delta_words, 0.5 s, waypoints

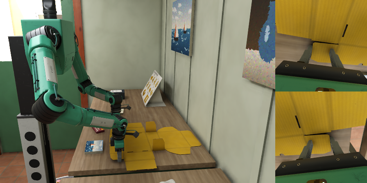R -103 650 1022, -2 99 12, 13 12 -98, 52. L -147 652 1358, 2 99 -11, 13 -11 -99, 51. Base. Camera 668, 0 27 96, 100 1 0

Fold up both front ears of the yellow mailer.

R left 5 up 61 away 40 tipaway 12 tipleft 2 close 1 L right 5 up 62 near 41 tipnear 12 tipright 2 close 1 B500500500
